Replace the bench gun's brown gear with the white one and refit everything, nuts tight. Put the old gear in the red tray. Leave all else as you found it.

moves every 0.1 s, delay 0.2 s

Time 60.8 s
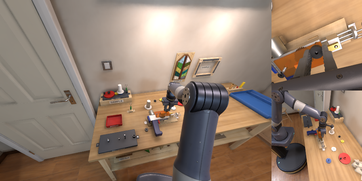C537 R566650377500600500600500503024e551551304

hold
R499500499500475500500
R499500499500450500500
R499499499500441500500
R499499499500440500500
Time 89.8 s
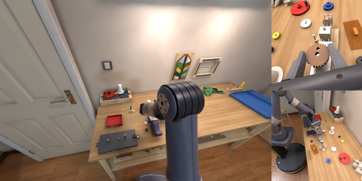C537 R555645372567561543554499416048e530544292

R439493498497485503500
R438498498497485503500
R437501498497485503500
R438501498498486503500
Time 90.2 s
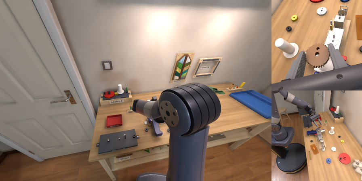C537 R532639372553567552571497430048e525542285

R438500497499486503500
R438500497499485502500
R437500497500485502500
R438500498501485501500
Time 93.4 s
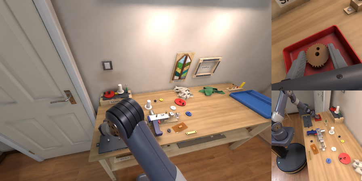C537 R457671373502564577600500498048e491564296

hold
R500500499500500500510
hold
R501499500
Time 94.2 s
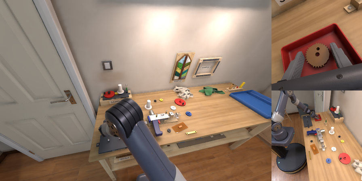C537 R457671372502564577600500498058e491564296

R501476499
R501467500499501500504
R504457500496503503500
R509451501494505505500
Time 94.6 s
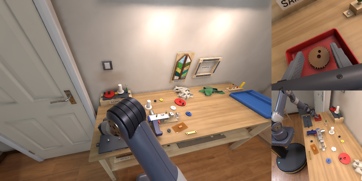C537 R457664372502564577600500498058e496558292

R523453504491506507500
R537461508489508508500
R549477512490508508500
R556492514491507507500
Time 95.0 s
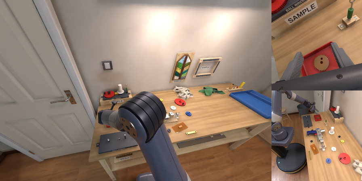C537 R464644374502572569599508489062e511547286

R560500515491507506500
R560501515492508505500
R560501515492508504500
R561501515492507504500
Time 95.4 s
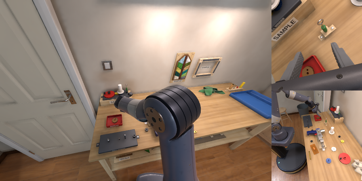C537 R488641380501582558596516476062e523543287

R560500515492507505500
R561500515492508504500
R560500515492508503500
R560500515492508504500
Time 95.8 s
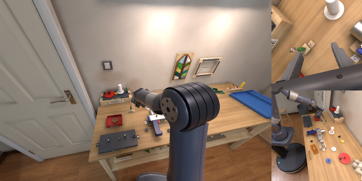C537 R515641386501588547591519463062e533543291

R560500514492508504500
R559501514492508503500
R559500515492508502500
R559500514492508502500
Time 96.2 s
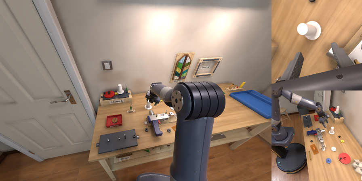C537 R538641392500593537585519451062e540546297

R560500514492509502500
R560501514492509502500
R559503514492509502500
R557507513491510501500
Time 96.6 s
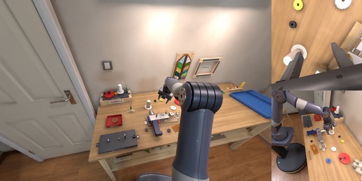C537 R568642399500597523576515437062e554556310

R548524510490511501500
R537540507490512501500
R522546504491510500500
R509543501494507500500
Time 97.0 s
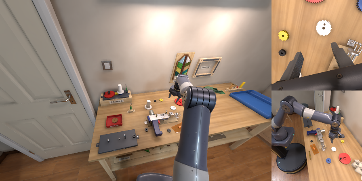C537 R591650404500600508565506424062e565573323

R503532499497504500500
R501518498499502499500
R500508499
R499502500500500500500
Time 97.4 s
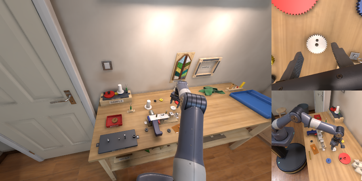C537 R595666405500600500557500418062e567583329

R500499499
hold
hold
hold
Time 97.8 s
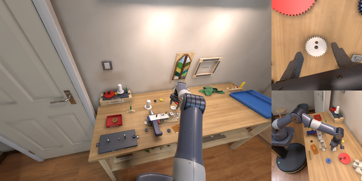C537 R595667405500600500557500418062e567583329

R499499499
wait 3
R500502499
R500506499
R499512500
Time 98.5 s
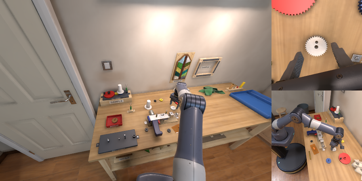C537 R595667405500600500557500418062e567583329

R499515500500501500500
R500513499
R500508499
R500503499
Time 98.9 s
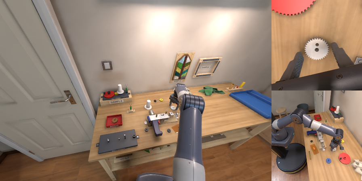C537 R594672405500600500557500418062e568585330

hold
hold
R500499499500500500460
R500499499500500500460
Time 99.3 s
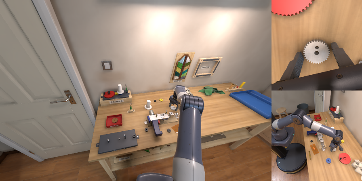C537 R594675405500600500556500417062e568586331

R500499500500500500460
R500499500500500500460
R500500499500500500490
R500500498500500500490
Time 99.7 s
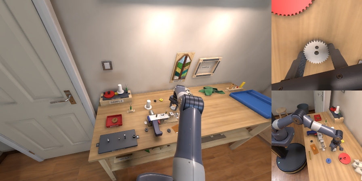C537 R594675405500600499556499417048e568586331

R500499499500500500490
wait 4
R500494499
R500486499
R500473498
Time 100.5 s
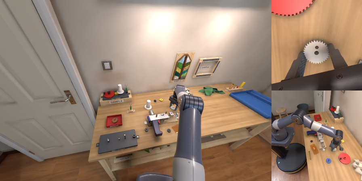C537 R594675405500600499556499417048e568586331

R498463497
R494456494500501500500
R489453490500502500500
R481460481500502500500
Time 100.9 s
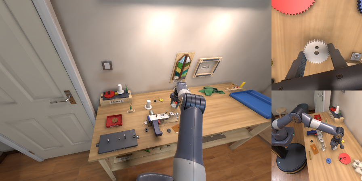C537 R594664404500600500556499417048e567581328

R473469474500502501500
R466483469500502501500
R463494466500502500500
R462499465
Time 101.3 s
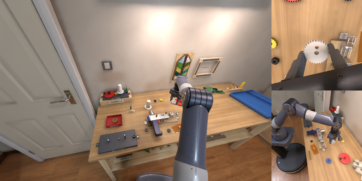C537 R586647397500600500554500416048e561567319

R463499465500501500500
R463500465500502501500
R464502466
R472507473499501500500
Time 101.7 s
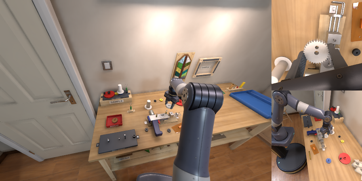C537 R569646383500600501552500415048e553553307

R481511482499501500500
R491513491
R498512497
R501507499
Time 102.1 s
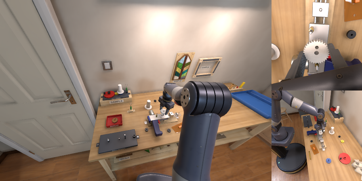C537 R556650371500600500550500413048e547548299

R501502499
hold
hold
hold
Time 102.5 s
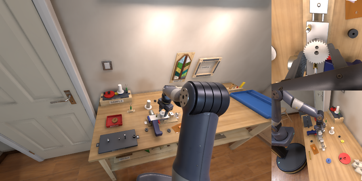C537 R556653371500600500550500413048e547548300

hold
R500500499
R500502499
R500503499
R500504500
R500505500
R500505499
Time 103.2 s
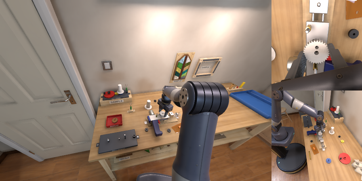C537 R556654371500600500550500413048e547549301

R501505499
R501505499
R500505499
R500504499
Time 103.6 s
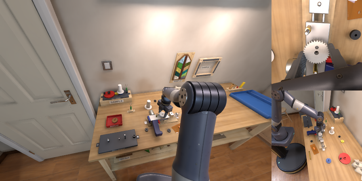C537 R556656371500600500550500413048e547549302

R500504500
R501504500
hold
R500500499
